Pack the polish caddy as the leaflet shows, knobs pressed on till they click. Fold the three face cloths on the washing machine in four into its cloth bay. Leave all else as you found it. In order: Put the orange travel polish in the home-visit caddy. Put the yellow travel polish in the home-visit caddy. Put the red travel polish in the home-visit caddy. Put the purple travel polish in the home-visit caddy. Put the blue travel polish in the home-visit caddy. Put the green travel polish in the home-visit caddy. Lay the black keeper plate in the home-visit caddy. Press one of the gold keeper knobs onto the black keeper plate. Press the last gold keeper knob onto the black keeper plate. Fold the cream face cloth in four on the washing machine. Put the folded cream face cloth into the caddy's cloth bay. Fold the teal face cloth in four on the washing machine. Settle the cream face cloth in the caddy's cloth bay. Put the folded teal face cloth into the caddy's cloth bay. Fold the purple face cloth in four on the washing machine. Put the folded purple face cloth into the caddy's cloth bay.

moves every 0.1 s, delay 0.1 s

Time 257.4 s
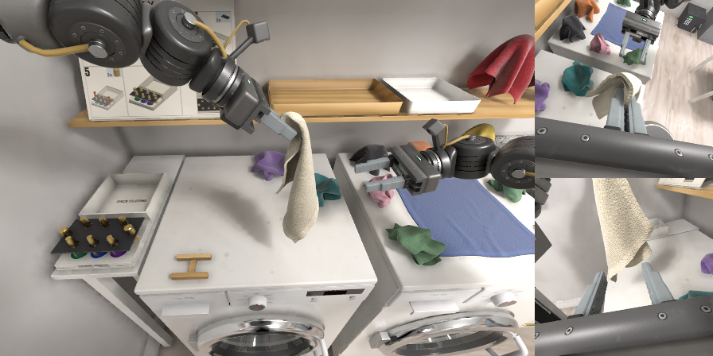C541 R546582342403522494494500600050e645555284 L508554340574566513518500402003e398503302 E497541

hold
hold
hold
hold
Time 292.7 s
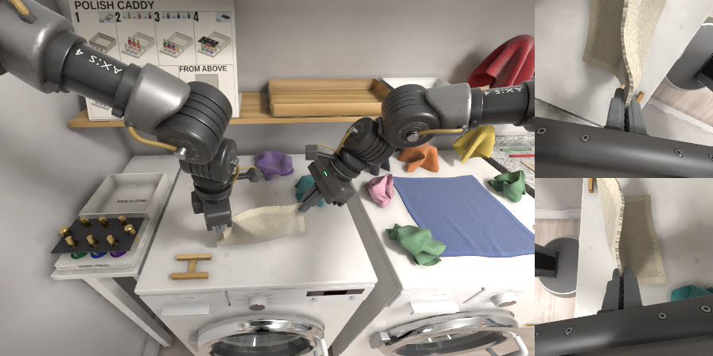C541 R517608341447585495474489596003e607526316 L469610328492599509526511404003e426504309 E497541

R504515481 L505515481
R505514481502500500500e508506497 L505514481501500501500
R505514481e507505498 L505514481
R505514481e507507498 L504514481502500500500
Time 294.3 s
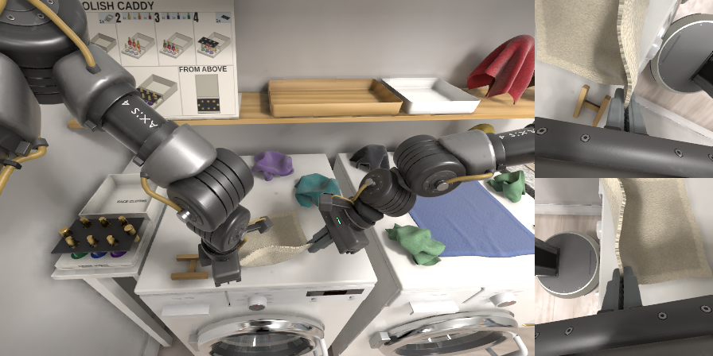C541 R522622324446584497474487596003e613534315 L474624311492599511525513404003e436512314 E497541

R495500518490500497500 L495501518490499497500
R496500518490500497500 L496500517490500497500
R496499517489500497500 L497499517490500497500
R496499518489500497500 L496499518489500497500
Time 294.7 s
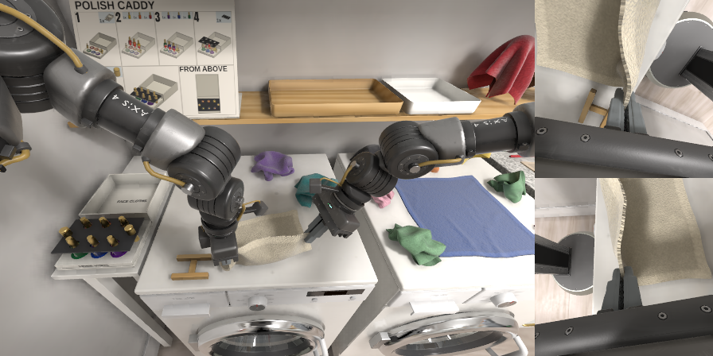C541 R520622330450585486474501597003e608534318 L472624317495600498526499403003e428515316 E497541

R495500519489500497500 L495500519488500497500e490507502
R495502521488500497500 L495502520487500496500
R496504522487500497500 L495503521487500496500
R496506523486500497500 L495505522487500496500
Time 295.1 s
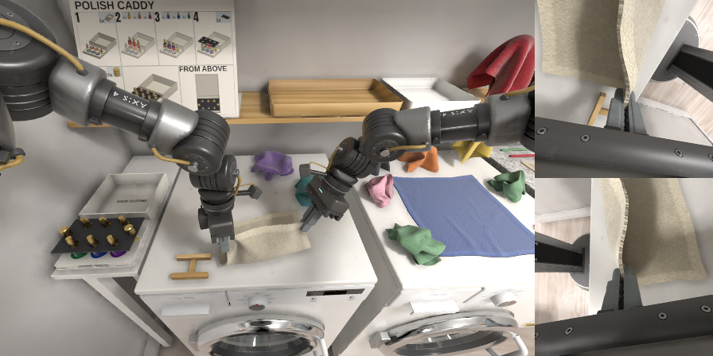C541 R518622338453584473475517595003e599534323 L470624325500598482525483405003e423518317 E497541

R496508524486500496500 L495508523487500497500e505523509
R495510522487500496500 L495509522487500497500e508527510
R495509520489500497500 L495510519489500497500e512525509
R496509516491500498500 L496509516491500498500e513521507
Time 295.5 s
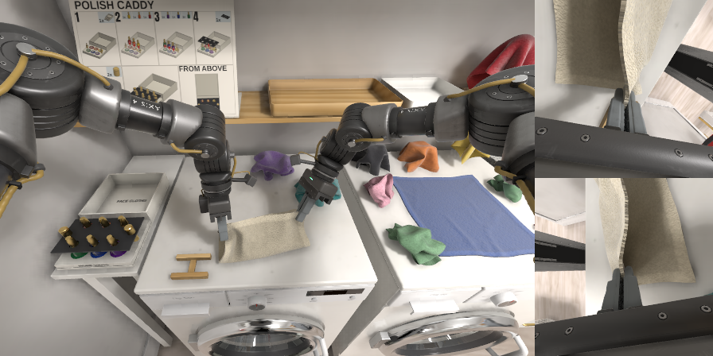C541 R517624347457580457476536590003e584538328 L468627334505593465524464410003e424527320 E497541

R497508513492500498500 L497508513492500498500e515523507
R498509511493500498500 L498508511493500498500
R497509512493500498500 L497509511493500499500
R497509512494500498500 L497509511493500499500
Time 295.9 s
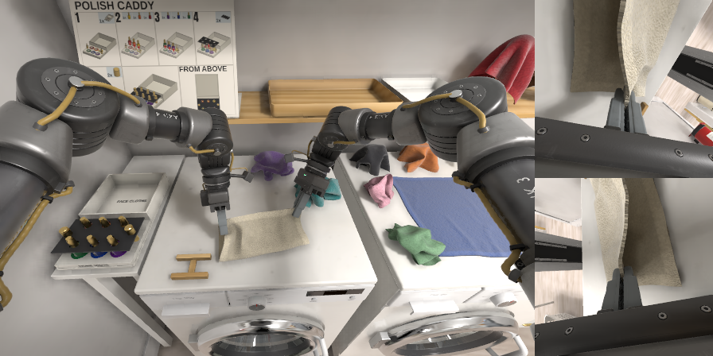C541 R515628353460575448477547585003e571544332 L467630340508588454523453415003e429536323 E497541

R497509511494500498500 L498509510494500499500
R498509509495500498500 L498509509495500499500
R498509507496500499500 L498509507496500499500
R499509505497500499500 L498509505497500499500
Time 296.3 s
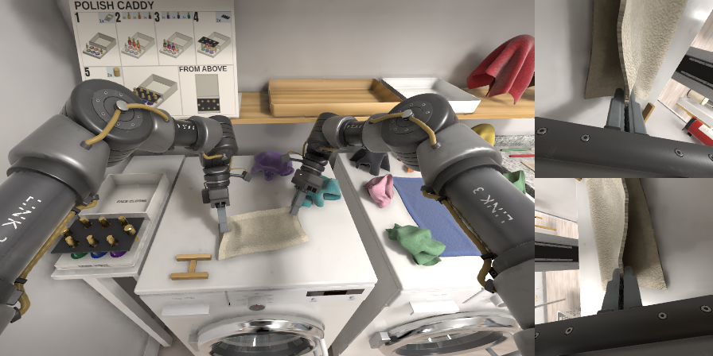C541 R514632357461572442478554581003e559550333 L466634344509584447522446419003e438542324 E497541

R499509503 L499509503498500499500
hold
R500502500 L500502501
hold
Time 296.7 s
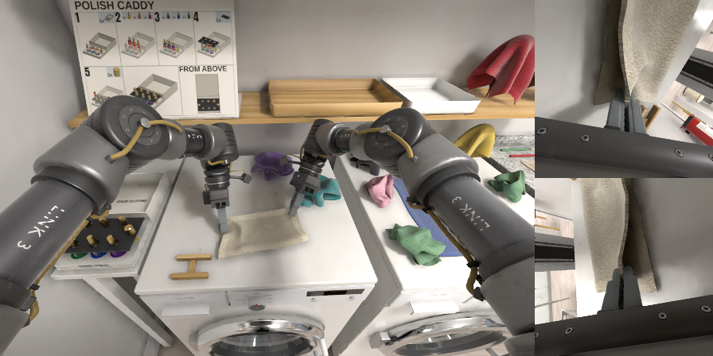C541 R514635359462571440479556580003e555555333 L465637346510582444521443420003e442547324 E497541

hold
hold
R500500500499500500519 L500500500500500500519
hold
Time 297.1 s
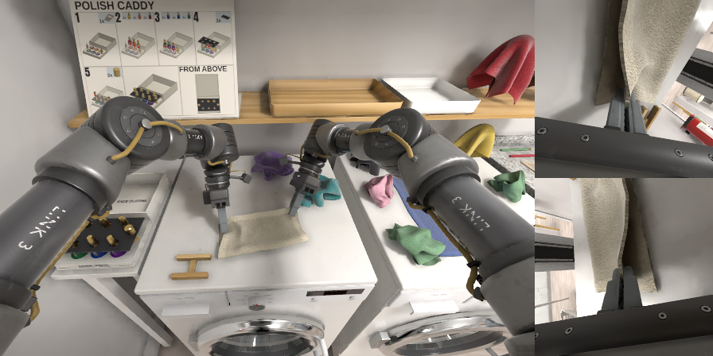C541 R514635359462571440479556580003e555555333 L465637346510582444521443420003e442547324 E497541

hold
hold
hold
hold
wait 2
